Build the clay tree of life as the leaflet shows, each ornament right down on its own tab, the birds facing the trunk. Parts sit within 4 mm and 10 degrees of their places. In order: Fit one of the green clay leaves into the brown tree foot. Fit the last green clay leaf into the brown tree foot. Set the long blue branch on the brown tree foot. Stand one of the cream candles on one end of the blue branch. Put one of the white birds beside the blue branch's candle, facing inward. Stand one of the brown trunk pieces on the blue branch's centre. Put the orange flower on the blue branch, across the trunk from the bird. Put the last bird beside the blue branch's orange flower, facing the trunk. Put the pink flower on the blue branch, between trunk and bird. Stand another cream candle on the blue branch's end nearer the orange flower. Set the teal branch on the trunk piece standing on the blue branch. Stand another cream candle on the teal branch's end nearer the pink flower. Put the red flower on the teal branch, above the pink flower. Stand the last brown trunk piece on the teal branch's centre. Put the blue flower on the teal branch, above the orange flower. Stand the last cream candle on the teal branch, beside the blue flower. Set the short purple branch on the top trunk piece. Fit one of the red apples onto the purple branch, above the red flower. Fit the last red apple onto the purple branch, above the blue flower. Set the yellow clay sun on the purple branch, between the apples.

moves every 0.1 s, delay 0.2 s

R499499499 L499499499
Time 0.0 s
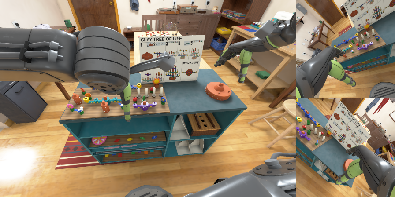C544 R576562350500600499470500595096t515488623i521606624m504606625r487607622l472604602e623561285 L480569315500600499532499405096t515512623i521394624m504394625r487393622l472396602e412518282

hold
Ri501500500r500489501l500498501
Ri502500500m501500500r500458494l502476507
Ri502500500m502500500r502437467l506446496
Rm502500500r503449447l507439468
Rr502477457l505461455
Rl501489465
Rr500500496l500500486
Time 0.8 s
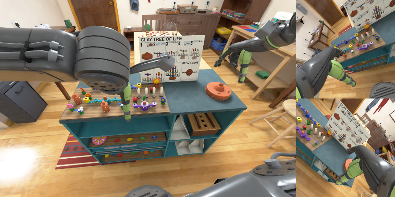C544 R576562350500600499470501595096t515488623i523605624m506606625r489543591l477550598e623561285 L480569315500600499532499405096t515512623i521394624m504394625r487393622l472396602e412518282

Rt500501500i501499500m500499500r500501495l500501493
Rt500512501i500485501m500488500 L488498497
Ri500485501 L471497493
Rt500514501i500487500m500488500 L457497491
Rt500512500i500489500m500488500 L451496490
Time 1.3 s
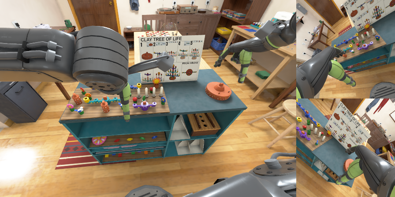C544 R576562350500600499470501595096t515491624i524601625m506603625r490540567l478539560e623561285 L478569315499600499532499405096t515512623i521394624m504394625r487393622l472396602e410518281

Rt500513500i500488500m500488500 L448496490
Rt500513500i500488500m500488500 L449496490e459511461
Rt500511500i500495500m500488500 L449496490
Rt500503500i500495500m500495500 L449496489
Rt500502500m500495500 L448497488501500501500
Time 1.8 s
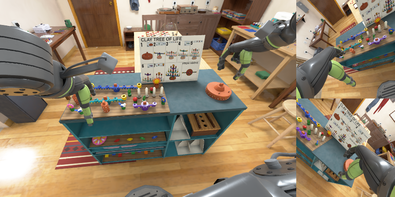C544 R576562350500600499470501595054t515512624i523579625m506583625r490540566l478539559e623561285 L453567310500600499531499405096t515512623i521394624m504394625r487393622l472396602e387524264

Rt500501500i500498500 L448497488
Rt501512498i500494499m500493498r500500498l501501499 L448497488
Rt500505499i500497499m500497499r500500499l501500500 L449498487
Rt500499500i500501500m500501500r500500501 L449499486e488519450
Rr500500501 L449499485e492518450
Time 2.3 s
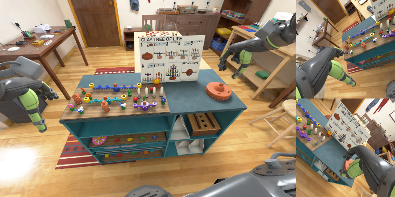C544 R576562350500600499470500595039t515520624i523573625m506573625r490540566l478539559e623562285 L426566304500600500531500405096t515512623i521394624m504394625r487393622l472396602e371535238

L450500484
L450501483
L452502482
L453504481
L458505481
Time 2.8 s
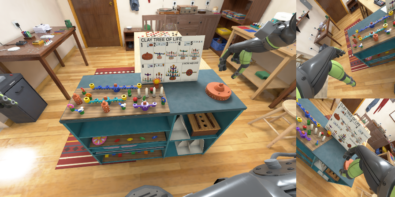C544 R576562350500600499470500595040t515519624i523574625m506574625r490540566l479539559e623562285 L399566295500600500531500405096t515512623i521394624m504394625r487393622l472396602e368546212

L465505482
R500499500 L476503487
hold
hold
hold
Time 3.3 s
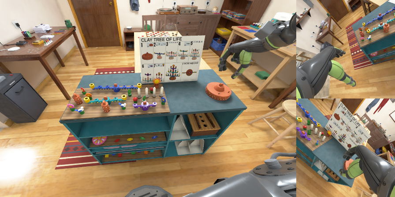C544 R576562350500600499470500595040t515519624i523574625m506574625r490540566l479539559e623562286 L378569286500600500531500405096t515512623i521394624m504394625r487393622l472396602e371553195

L500500500
R496501501500499500500t500505500i500496500m500496500
R483508505501496498500
R470515509501492497500t500505500i500496500m500496500
R463519512502491497500t500504500e503427481
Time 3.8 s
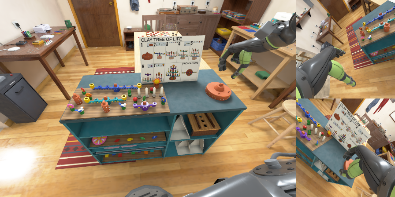C544 R575562351500600499469500595039t515520624i523573625m506573625r490540566l479539559e623561285 L378569286500600500531500405096t515512623i521394624m504394625r487393622l472396602e371553195

R461521513502491497500t501513497i500494499m500494498r500500497l500501498e491423491
R455524514502489497500t500505499i500497499m500497499r500500499l500501500e479437511
R451526516503487498500t501510498i499494499m500494499r500500497l500500498e472453525
R448528517503486498500t499493502i500503501m500503502r500500502l500500501e466463534
R448529517503487497500e461472539
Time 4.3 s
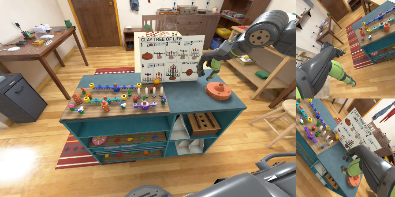C544 R556573357507600502453502588019t516532623i523566624m506566624r490540565l479540558e620527282 L378569286500600500531500405096t515512623i521394624m504394625r487393622l472396602e371553196

R447529516504487497500r500500502e457479541
R448528515504486498500
R448528515504486498500
R448528516504486498500t500499500e457507539 L501499500
R448528515504486498500e463520538
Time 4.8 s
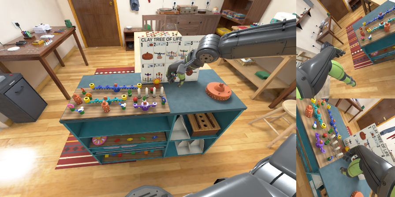C544 R529589364512599509433502574028t515526625i523569625m506569626r490540566l478540559e598512302 L378569286500600500531500405096t515512623i521394624m504394625r487393622l472396602e371553195

R452527514504487499500e464521533
R458524513504489499500e464517526
R464521511504490499500e470518521
R473517508503492499500e480521516
R482514505502495500500e490522512
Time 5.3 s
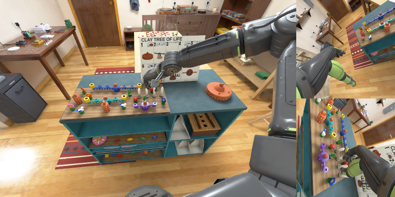C544 R501606372513598518416501555029t515525624i523569625m506569626r490540566l478540559e573521322 L378569286500600500531500405096t515512623i521394624m504394625r487393622l472396602e371553195

R490510503e496517508
R497503501501499501500
R500499500
hold
hold
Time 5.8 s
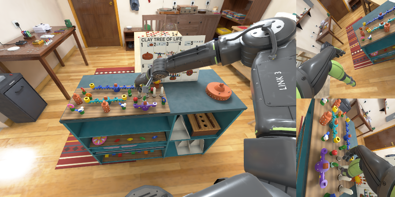C544 R493611375512597521413500549029t515525624i523569625m506569626r490540566l478540559e570527326 L378569286500600500531500405096t515512623i521394624m504394625r487393622l472396602e371553195

hold
hold
hold
R502498499
hold
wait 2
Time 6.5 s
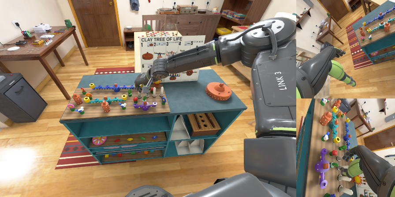C544 R493611375512597521413500549029t515525624i523569625m506569626r490540566l478540559e571527326 L378569286500600500531500405096t515512623i521394624m504394625r487393622l472396602e372553195

L501500499
Re501502499 L501503499e500506500
R502498499e502505497 L501508499e500511501
Re503507496 L502511499e500515501
Re502508496 L502514499e500516501
Re502510496 L501515500e500518500
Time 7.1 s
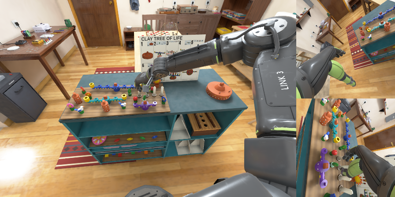C544 R494609375512597521413500549029t515525624i523569625m506569626r490540566l478540559e571526325 L378569286500600500531500405096t515512623i521394624m504394625r487393622l472396602e372553195

Re503510496 L501517500e500518500
Re503510496 L501516499e500518500
Re502509497 L501513499e500515500
R501500499e502508498 L502510499e500512500
Re501505499 L502506500e500508500
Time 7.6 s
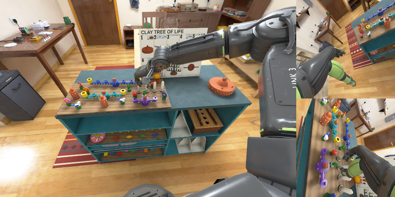C544 R493599375512597521413500549029t515525624i523569625m506569626r490540566l478540559e573522323 L378569286500600500531500405096t515512623i521394624m504394625r487393622l472396602e371553195

hold
hold
hold
hold
R501510499t500502500m500499500
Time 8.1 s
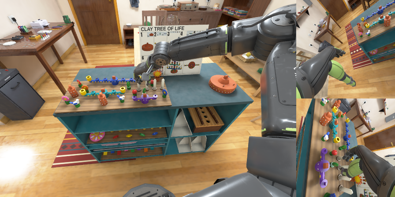C544 R493596375512597521413500549029t515525624i523569625m506569626r490540566l478540559e573521323 L378569286500600500531500405096t515512623i521394624m504394625r487393622l472396602e371553195

R501519498t501506499i500497500m500497499r500500499
R501524498t500501500i500499500m500499500r500500499
R501523499i500498500m500499500r500500501
R501518500t500498500r500500501
R501513500
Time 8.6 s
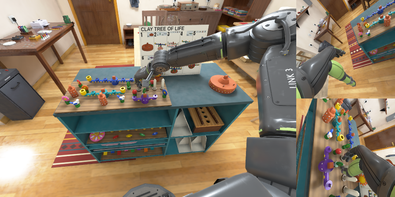C544 R493606374512597521413500549025t515527624i523567625m506567625r490540566l478540559e571524325 L378569286500600500531500405096t515512623i521394624m504394625r487393622l472396602e371553195

R501507499 L501499499
hold
hold
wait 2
Rt500504500i500495500m500495500
hold
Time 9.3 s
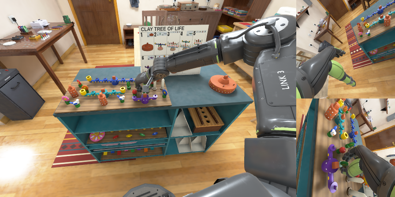C544 R493610374512597521413500549025t515527624i523567625m506567625r490540566l478540559e571526325 L378569286500600500531500405096t515512623i521394624m504394625r487393622l472396602e371553195

Rt500504500i500495500m500495500
R501499500t500504500i500495500m500495500
Ri500495500m500495500
Rt500503501i500494500m500494500
Rt500504501i500494500m500494500
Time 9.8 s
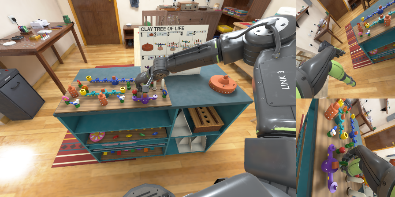C544 R493610374512597521413500549013t515532624i523560626m506560626r490540566l478540559e571526325 L378569286500600500531500405096t515512623i521394624m504394625r487393622l472396602e371553195

Rt500504500i500494500m500494500
Rt500507500i500495500m500495500
Rt500506498i499497499m500499499r500500499
Rt501511496i498495497m500497497r500500497l500500498
Rt502516494i498492496m500494496
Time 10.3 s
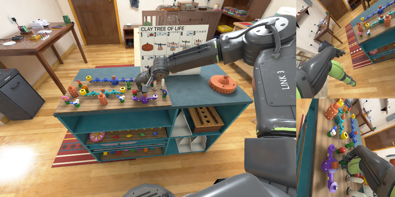C544 R493610374512597521413500549002t515536625i524554627m506552626r490540566l478540559e571526326 L378569286500600500531500405096t515512623i521394624m504394625r487393622l472396602e371553195

Rt503516494r500500497l501500497
Rt503516495i498490496m499493497r500500497
Rr500500497l501501498
Rr500500497l501501498
Rr500500497l500500498
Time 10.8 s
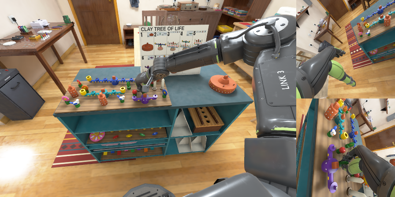C544 R493610374512597521413500549000t515538624i524553626m506552625r490540562l479540556e571526325 L378569286500600500531500405096t515512623i521394624m504394625r487393622l472396602e371553195

R501491499l500500498
R501479499r500501497l500500498
R501469499
R501466499
R501474499i497489496r500501499l500501499
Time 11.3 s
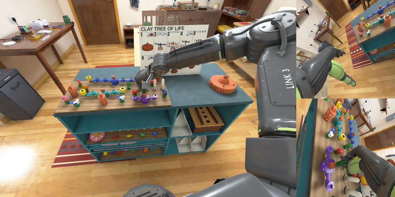C544 R493604374512597521413500549000t515538624i524554626m506552625r490541558l479540553e571524324 L378569286500600500531500405096t515512623i521394624m504394625r487393622l472396602e371553195

R501487499
hold
Rr499501499l500501499
hold
R502497500 L502497499
R502491500e501495500 L502490499e500492500
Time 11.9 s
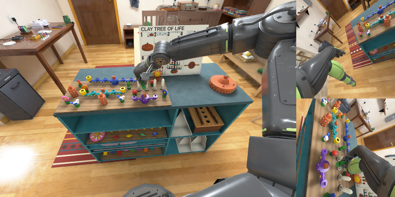C544 R493596374512597521413500549000t515538624i524553626m506552625r490542556l478542551e573520322 L378569286500600500531500405096t515512623i521394624m504394625r487393622l472396602e371553195

R501482500e501486500 L501481500e500483500
R501475500e501480500 L501475500e500479501
R501474500e501478500 L501474500e500479501
R501476499e500477500 L501475499e500478500
R501479499e499478500 L501479499e501478498
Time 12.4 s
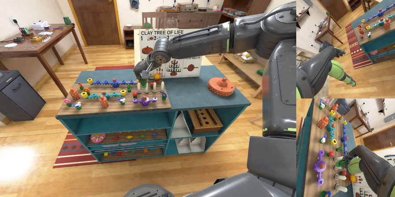C544 R493594374512597521413500549000t515538624i524553626m506552625r490542556l478542551e573520322 L378567286500600500531500405096t515512623i521394624m504394625r487393622l472396602e371553196

R501486499e499482501 L502486499e501482497
hold
hold
R502500499
hold
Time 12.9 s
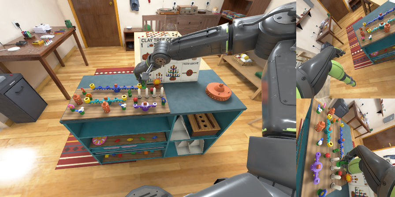C544 R493596374512597521413500549000t515538624i524553626m506552625r490542556l478542551e573520322 L378569286500600500531500405096t515512623i521394624m504394625r487393622l472396602e371553195

hold
Rt504515495i497488495r500501500 B502501498
B509507488
B521517472
Rt504516494m500495498 B533525458
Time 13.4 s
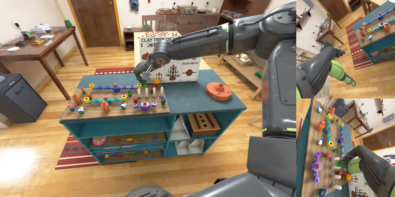C544 R493595374512597521413500549000t515538625i523553626m506552625r490543556l478542551e573520322 L378569286500600500531500405096t515512623i521394624m504394625r487393622l472396602e371553195

B540530450
B540530450
B535527455
B525519468
B512509484
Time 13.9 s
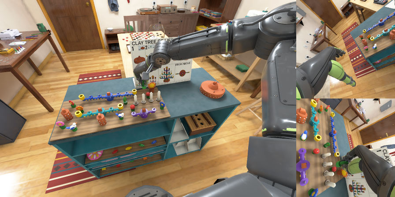C544 R494596374512597521413501549000t515538624i523553626m506552625r490543556l478542551e575520321 L379570286500600499531499405096t515512623i521394624m504394625r487393622l472396602e376553191

hold
hold
R500498499500500500500
hold
hold
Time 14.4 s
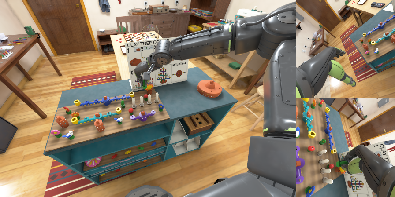C544 R494595374511597521413499549000t515538624i523553626m506552625r490543556l478542551e573520322 L379568285500600500531500405096t515512623i521394624m504394625r487393622l472396602e371553196

hold
hold
hold
hold
hold
